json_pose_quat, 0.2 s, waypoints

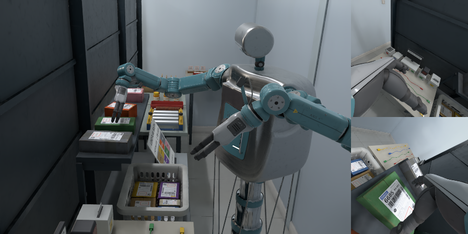R 523 -371 1205, 25 -11 -96, 35 94 -2, 96, tips 16 -24 116, 22 118 117, 4 119 118. L 424 332 1359, 13 -77 -62, -84 -42 34, 96, tips 15 12 123, 21 -106 124, 4 -106 125. Base. Camera 852 1099 1751, -37 -86 -35, -92 38 2
{"right": {"position": [0.523, -0.371, 1.205], "rotation": [0.134, 0.177, 0.974, -0.033], "gripper": 0.096, "thumb": [0.016, -0.024, 0.116], "index": [0.022, 0.118, 0.117], "middle": [0.004, 0.119, 0.118]}, "left": {"position": [0.424, 0.332, 1.359], "rotation": [0.346, 0.800, -0.415, 0.260], "gripper": 0.096, "thumb": [0.015, 0.012, 0.123], "index": [0.021, -0.106, 0.124], "middle": [0.004, -0.106, 0.125]}, "base": [0.000, 0.000, 0.000]}

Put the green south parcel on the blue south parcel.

{"right": {"rotation": [0.136, 0.179, 0.974, -0.034], "thumb": [0.016, -0.024, 0.117]}}
